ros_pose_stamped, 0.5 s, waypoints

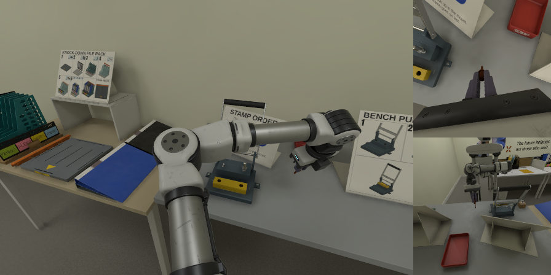R 806 -24 125, 42 15 -89, 65 -74 18, 10. Camera 250 41 515, 77 39 -51, 45 -89 0
pose: {position: {x: 0.8061, y: -0.0236, z: 0.1250}, orientation: {x: 0.904, y: 0.359, z: 0.232, w: 0.007}}
gripper: {position: 0.0104}

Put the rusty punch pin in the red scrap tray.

pose: {position: {x: 0.9702, y: -0.0569, z: 0.1113}, orientation: {x: 0.939, y: 0.085, z: 0.334, w: 0.012}}
gripper: {position: 0.0002}
